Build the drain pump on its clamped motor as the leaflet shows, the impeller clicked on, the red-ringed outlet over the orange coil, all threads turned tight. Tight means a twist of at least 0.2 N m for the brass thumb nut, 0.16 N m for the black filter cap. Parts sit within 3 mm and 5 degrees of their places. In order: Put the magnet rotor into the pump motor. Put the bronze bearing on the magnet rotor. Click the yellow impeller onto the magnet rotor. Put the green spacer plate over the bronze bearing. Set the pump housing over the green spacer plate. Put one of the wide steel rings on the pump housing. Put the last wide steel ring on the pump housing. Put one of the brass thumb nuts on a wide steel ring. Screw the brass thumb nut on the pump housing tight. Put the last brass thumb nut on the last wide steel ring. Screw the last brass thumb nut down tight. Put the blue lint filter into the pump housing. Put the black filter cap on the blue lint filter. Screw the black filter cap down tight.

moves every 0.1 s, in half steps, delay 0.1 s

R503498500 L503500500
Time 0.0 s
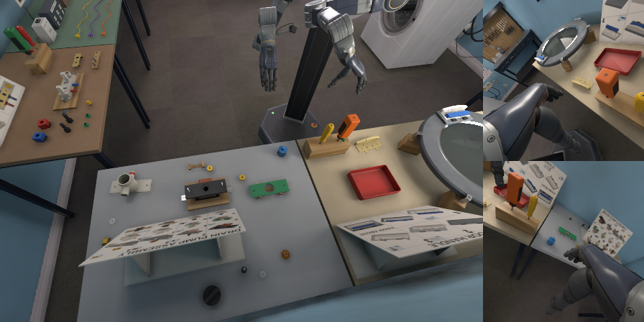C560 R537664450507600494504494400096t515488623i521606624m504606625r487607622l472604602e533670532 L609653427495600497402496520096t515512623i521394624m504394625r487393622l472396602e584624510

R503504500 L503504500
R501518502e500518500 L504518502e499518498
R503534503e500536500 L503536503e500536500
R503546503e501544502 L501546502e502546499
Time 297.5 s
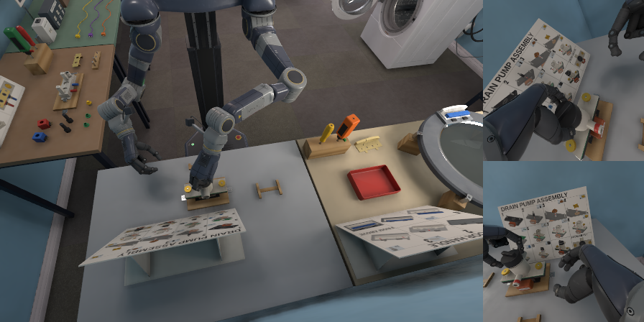C560 R424679350572568487482501402035t514522624i524571625m506572625r490540566l479539559e377682451 L469679335501600500556499583051t515486624i524420626m506420625r490458556l478459552e546633405

L501500504498582501500
L501500504501584502500
L501500504503584500500
L501498504500556500500
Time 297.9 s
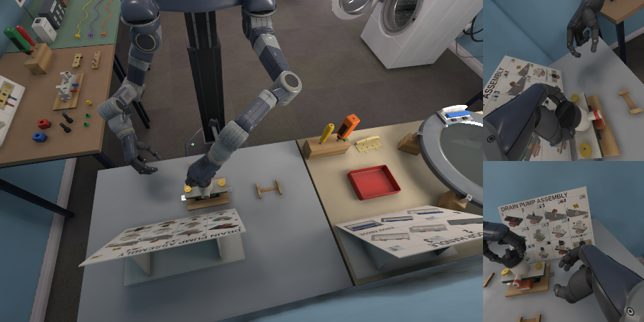C560 R424679350572568487482501402035t514522624i524571625m506572625r490540566l479539559e377682451 L469679335500600500593500536051t515485624i524420626m506420625r490457556l478458551e540635404

L502498506498522501500
L502498506
hold
L503498503500500500500
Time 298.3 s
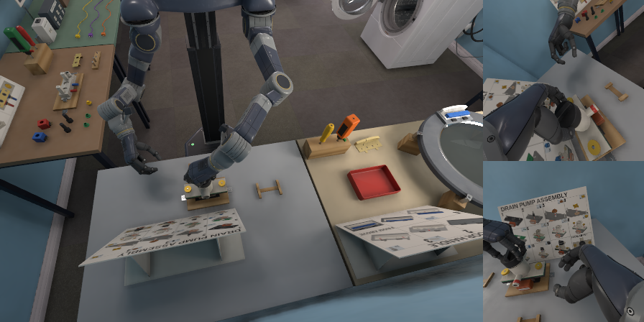C560 R424679350572568487482501402035t514522624i524571625m506572625r490540566l479539559e378682451 L469679335499600500599501511051t514485624i524420626m506420625r490457556l478458551e533634402

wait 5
Lt503478496i498512498
hold
hold
Lt501489499i499506500m500506499
Lt499500500i501500500m500501500
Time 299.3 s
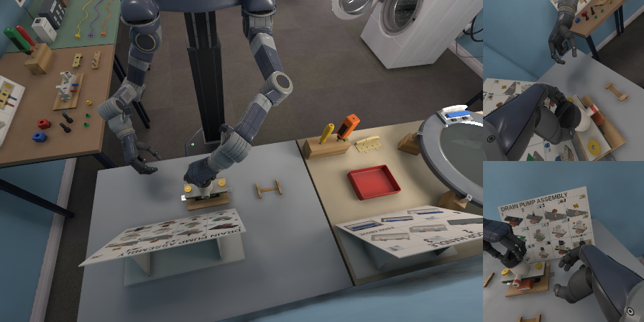C560 R424679350572568487482501402035t514522624i524571625m506572625r490540566l479539559e377682451 L469679335499600500599501511054t514487624i524418626m506418625r490457556l478458551e533634402

Lt500501500i500499500m500499500
Lt500503500i500497500m500498500
Lt500503500i500497500m500497500
Lt500506500i500495500m500495500r500501502l500501501
Li500497500m500495500r500504504l501502505
Lt501503500m500498500r500501505l500501504
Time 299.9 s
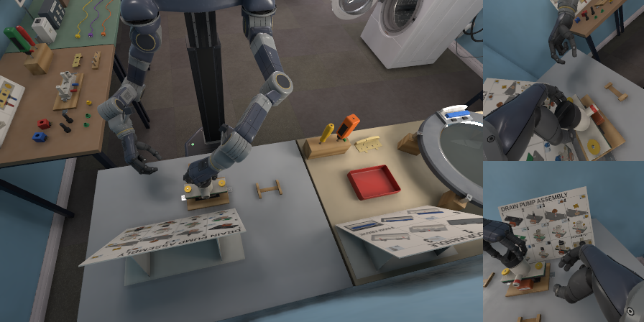C560 R424679350572568487482501402035t514522624i524571625m506572625r490540566l479539559e378682451 L469679335499600500599501511064t514492624i524413626m506413625r490458558l478460552e533634402

L500498503500490500500r500501503l501502504
L501498504502470499500r500499505l501501504
L504500505500448500500l501501504
L503500503500430500500
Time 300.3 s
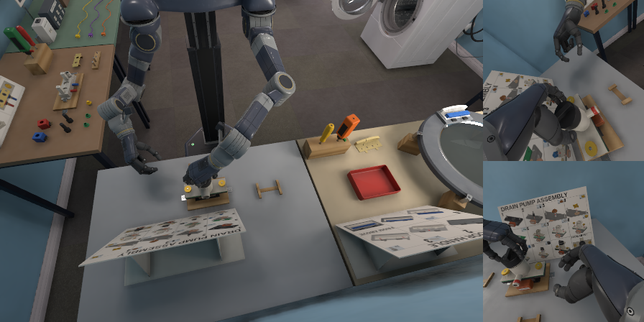C560 R424679350572568487482501402035t514522624i524571625m506572625r490540566l479539559e377682451 L469679335500600500595500532065t515493624i524413626m506413625r490459563l479461558e539636404

L501498504500420500500r500500502
L498498504500416500500l500500501e521516514
L498498504498416501500r500501501e493540511
L500498503500410500500r500501501e465554508
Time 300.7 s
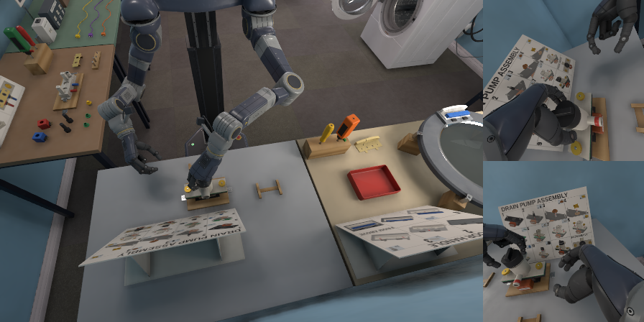C560 R424679350572568487482501402035t514522624i524571625m506572625r490540566l479539559e378682451 L469679335500600500565500576065t515493624i524413626m506413625r490459565l479461559e544638406

L501498502500402500500
L501500502500396500500
L501498502500394500500
L501498502502392499500
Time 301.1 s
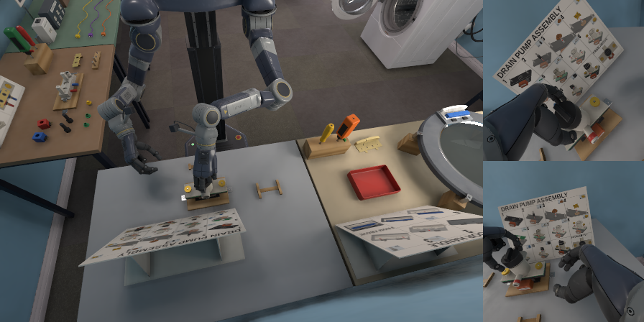C560 R424679350572568487482501402035t514522624i524571625m506572625r490540566l479539559e378682451 L469679335499600500497500600065t515493624i524413626m506413625r490460566l479461560e536645406

L500500503502392499500e396466476
L500500503500396497500
L503498503500402497500
L502498506502424499500
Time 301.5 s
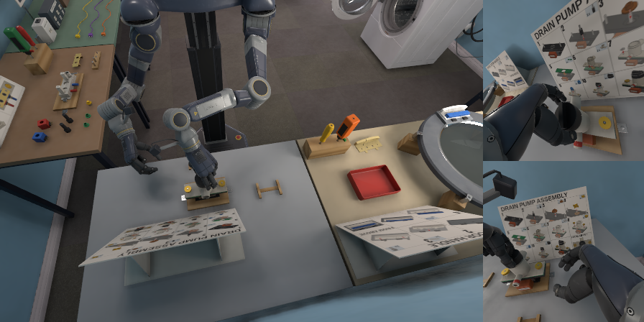C560 R424679350572568487482501402035t514522624i524571625m506572625r490540566l479539559e377682451 L469679335500600499427500569065t515493624i524413626m506413625r490460566l479461560e515639402

L501498507502462499500
hold
L504500505
Lt500492500i500507500m501508500
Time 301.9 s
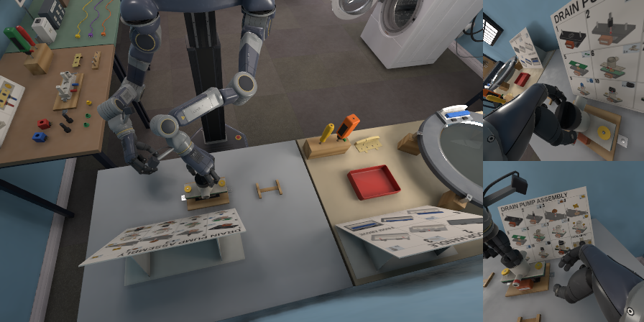C560 R424679350572568487482501402035t514522624i524571625m506572625r490540566l479539559e377682451 L469679335500600500412500548065t515493624i524413626m506413625r490460566l479461560e502635402

Lt500488500i500511500m501512500
Lt500489500i500511500
Lt500497500i500498500m500499500
Lt501489499i499501500m499501499r500500498l500499498
Lt501481497i499506499m499505498r500500497l501500497
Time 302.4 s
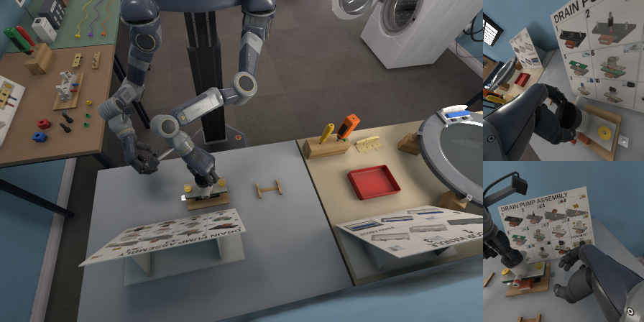C560 R424679350572568487482501402035t514522624i524571625m506572625r490540566l479539559e377682451 L469679335500600500412500548054t515488625i524419626m507420626r490460566l479461560e502635402

L504500502500508500500t501480497i499508499m500508498l501500497
L504498502500526500500t502478496i499513498m500512497r500500497l501499497
L504498502498552501500r500500497l501500497e565518494
L503500500498578501500t501478496l500500498
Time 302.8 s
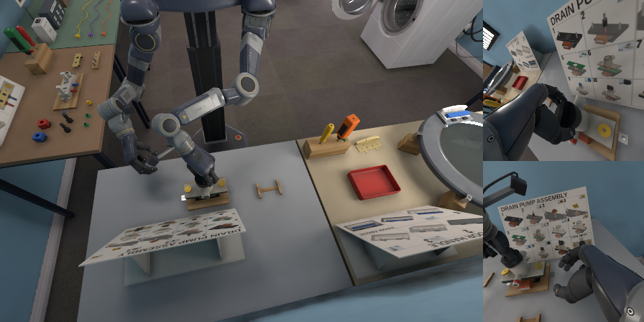C560 R424679350572568487482501402035t514522624i524571625m506572625r490540566l479539559e377682451 L469679336500600500417500556051t515486624i524420626m506421625r491460563l479461556e506637402

L504500502500596500500t501477496r500500497l500500498
L503498503500604500500i499511499m500510498l500500498e604524514
L501500502500608500500
L503500503500610500500r499499498l500499498
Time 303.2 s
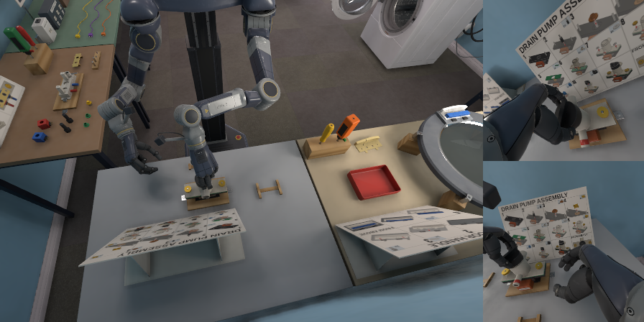C560 R424679350572568487482501402035t514522624i524571625m506572625r490540566l479539559e378682451 L469679335500600500469500595050t516486624i524420625m506422625r491460559l479460553e527642403

L501498504500606503500e568506520
L501500504500598503500e551492513
L501500504498592501500t500478496r500499499l500499499
L503500503500588500500
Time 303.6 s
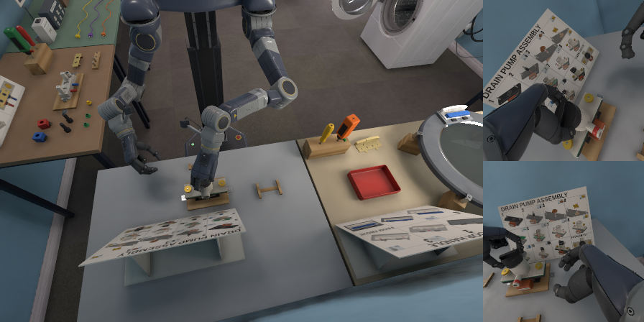C560 R424679350572568487482501402035t514522624i524571625m506572625r490540566l479539559e378682451 L469679335500600500545500589050t515486624i523420626m506421625r490459557l479459552e541643407

L503500503501586502500
L503500503501588502500i499513498r500499499l500499500
L503500503500592500500
L502498506501574502500
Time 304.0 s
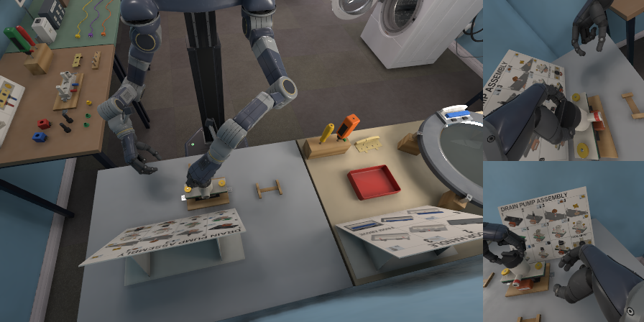C560 R424679350572568487482501402035t514522624i524571625m506572625r490540566l479539559e378682451 L469679335500600500593500536050t515485624i523419626m506421625r490458556l478458551e535640404

L502498506500538503500
hold
hold
hold
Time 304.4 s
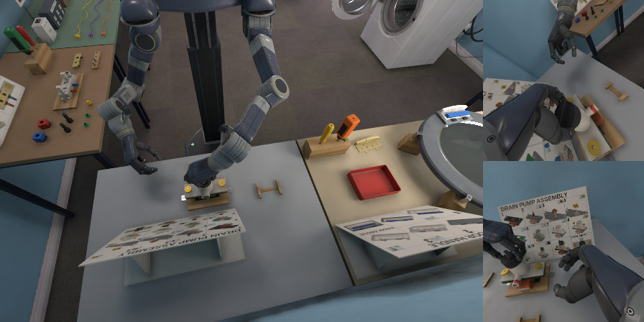C560 R424679350572568487482501402035t514522624i524571625m506572625r490540566l479539559e378682451 L469679335499600500599501511050t514485624i523420625m506420625r490458556l478458551e531638403

L503498503500500500500
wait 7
Lt502485498i499509499m500508498r500499500
Lt500496500i500503500m500503500r500499500
Lt500501500i500499500m500499500r500501500
Lt500502500i500498500m500498500r500501500
Lt500503500i500497500m500497500
Lt500505500i500496500m500496500
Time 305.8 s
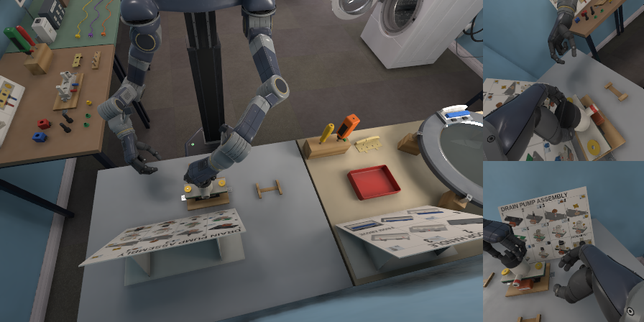C560 R424679350572568487482501402035t514522624i524571625m506572625r490540566l479539559e378682451 L469679335499600499599501511054t514487624i524417625m506418625r490458556l478458551e531638403

Lt501505500i500495500m500495500r500502503l500500503
Li500498500m500497500r500501506l501502505
Lr500501505l501502506
Li500501500l500501503
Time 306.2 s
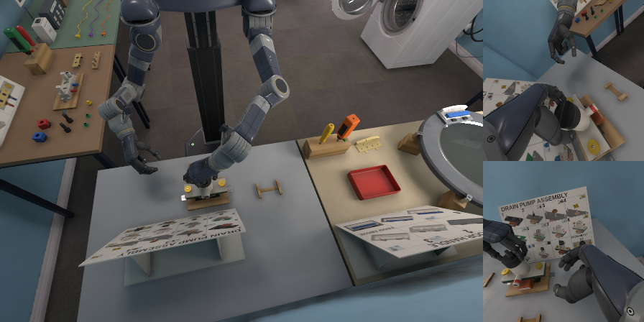C560 R424679350572568487482501402035t514522624i524571625m506572625r490540566l479539559e378682451 L469679335499600500599501511064t514492624i524413626m506413625r490460560l479459555e531638403

L500498503500496500500r500500502l500500502
L501498504500478500500r500500502l500500502
L503500503502456499500
L504500502502434499500r500500502
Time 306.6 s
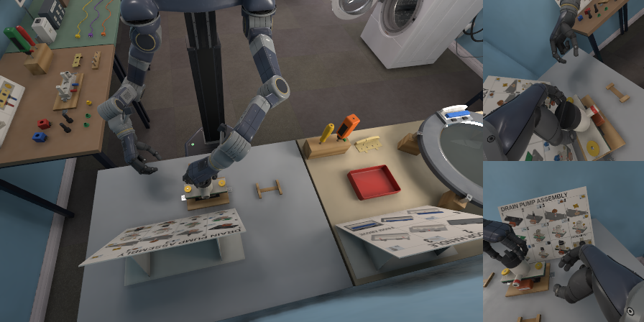C560 R424679350572568487482501402035t514522624i524571625m506572625r490540566l479539559e378682451 L469679335500600500598500518064t515492624i524413626m506413625r490460563l478460558e533639403

L501498504500418500500r500500502l500501501e536538525
L499498506498408501500e507558528
L500498503498404501500e470568524
L501498502500400500500e454550514
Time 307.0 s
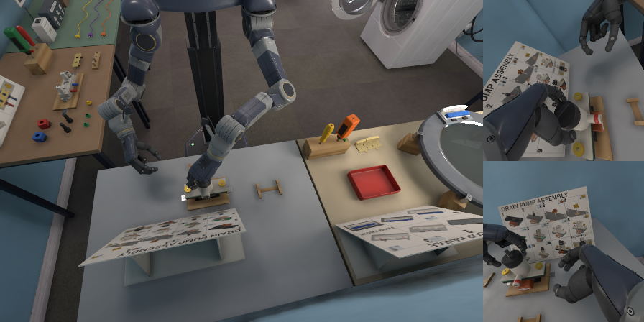C560 R424679350572568487482501402035t514522624i524571625m506572625r490540566l479539559e378682451 L469680336500600500572500569064t515493624i524413626m506413625r490460565l478461559e539648408

L501498502500398500500
L500498503499396498500
L500500503502394499500
L501500502502392499500
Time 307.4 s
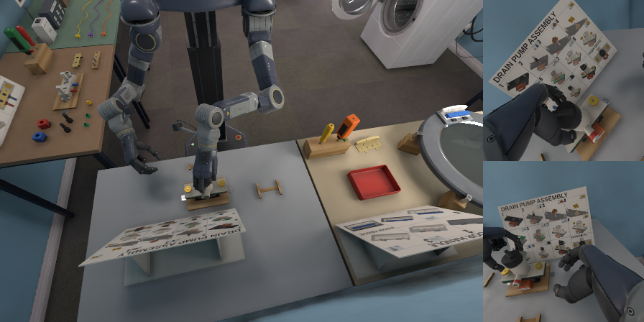C560 R424679350572568487482501402035t514522624i524571625m506572625r490540566l479539559e377682451 L469679335499600500495500600064t515493624i524413626m506413625r490460566l478461559e525654408

L501498502500392497500e404458477
L500498503500396497500
L501498504502404499500
L501500507502430499500
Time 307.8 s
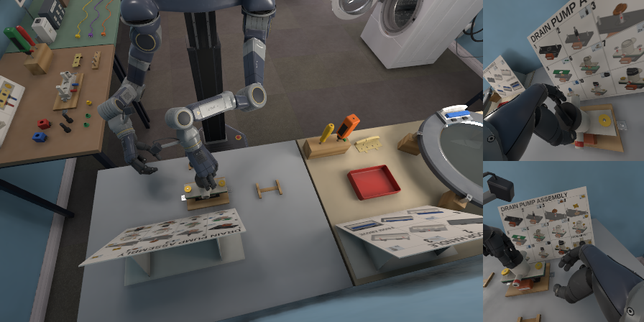C560 R424679350572568487482501402035t514522624i524571625m506572625r490540566l479539559e377682451 L469679335500600499426500567064t515493624i524413626m506413625r490460566l478461559e504644405

L502498506502466499500
L504498505
L503498503500500500500
L501500504t500491500i500508500m500508500
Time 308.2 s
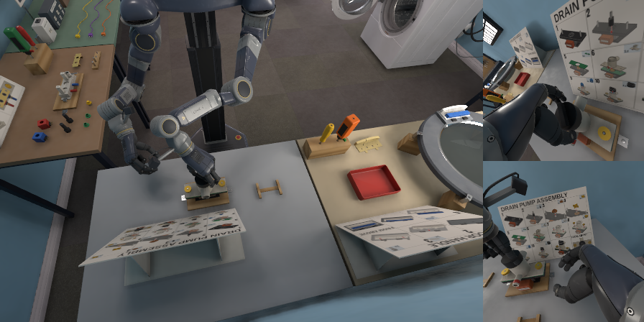C560 R424679350572568487482501402035t514522624i524571625m506572625r490540566l479539559e377682451 L469679335500600500412500548064t515493624i524413626m506413625r490460566l478461559e499641405

Lt500488500i500511500m500512500
Lt500494500i500507500m500508500
Lt501497500i500498500m500498500
Lt501488499i499502500m500501499r500500498l501500498
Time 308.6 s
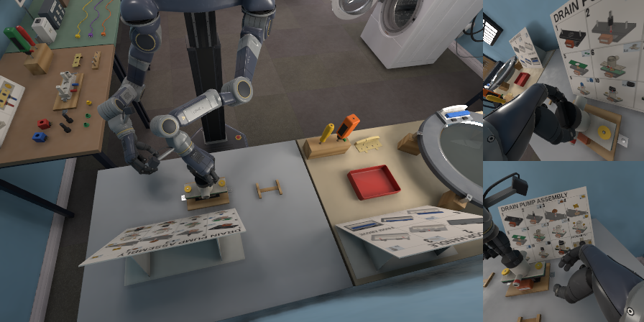C560 R424679350572568487482501402035t514522624i524571625m506572625r490540566l479539559e377682451 L469679335500600500412500548054t515489625i524420626m506420626r490460566l478461559e499641405

Lt502480497i499506499m500506498r500500497
L504498502500510500500t501480497i499508499m500507498l501499497
L504498502500530500500t501477496i499512498m500512497r500500497
L504498499498554501500r500500497l500500498
L504500499498580501500l500500498e583542505
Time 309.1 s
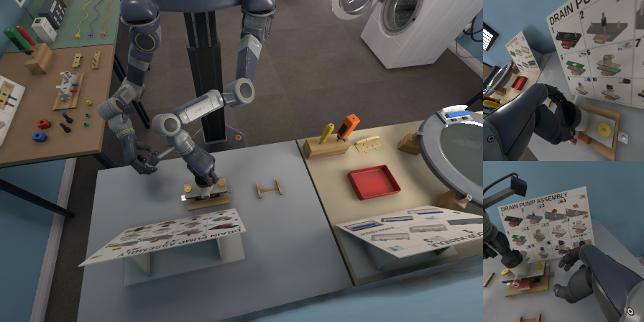C560 R424679350572568487482501402035t514522624i524571625m506572625r490540566l479539559e377682451 L469679336500600500421500561051t515486624i523420625m506420625r490460562l479460556e506646405

L504500502500598500500r500500497l500500498
L504500502500606500500m500510498l500499498
L501500502500608500500e587528520
L503500503498608501500r499499498l500499498
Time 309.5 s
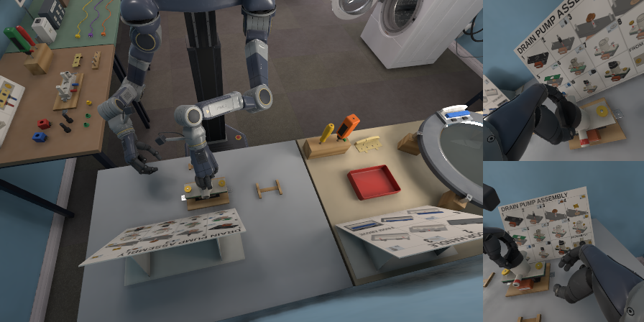C560 R424679350572568487482501402035t514522624i524571625m506572625r490540566l479539559e378682451 L469680335500600501472500596051t515487624i523420625m506421625r491460559l479460554e521653408

L503500503498606501500
L503498503500602500500
L503498503501600502500r500499499l500499499
L501500504500598503500e513470487
